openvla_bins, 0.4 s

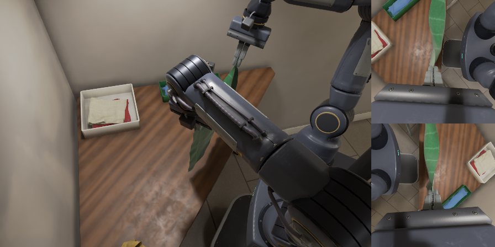R 160 -192 814, -22 71 66, -91 -40 13, 2. L 32 4 694, 11 39 91, 86 42 -28, 2. Base. Camera 889, 4 -62 -78

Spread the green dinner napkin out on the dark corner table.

135 134 132 113 154 135 8 129 121 111 107 117 135 8 128 128 128
